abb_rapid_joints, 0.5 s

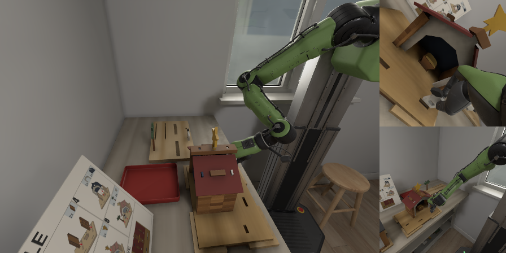R joints -29 45 111 -103 89, 204 -482 77, -38 -13 -92, 16 -98 7, 0, tips 15 36 125, 16 54 126, 6 44 66, -10 42 59. Torso joints 873. Base. Camera 732 -658 536, -87 -1 -50, -3 100 4
MoveAbsJ [-28.6,44.6,111.2,-102.6,88.9], vmax, fine, tool0;
g_MoveTo 0.0;
Set_thumb [15.2,35.6,124.6];
Set_index [16.1,54.3,126.3];
Set_middle [6.4,44.3,66.1];
Set_ring [-9.8,42.1,58.9];
Set_torso [872.9];
Set_base [0.0,0.0,0.0];

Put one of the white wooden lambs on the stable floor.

MoveAbsJ [-31.8,45.6,112.4,-99.0,93.9], vmax, fine, tool0;
Set_thumb [16.5,42.4,122.6];
Set_index [17.2,46.9,124.1];
Set_middle [6.4,44.3,66.9];
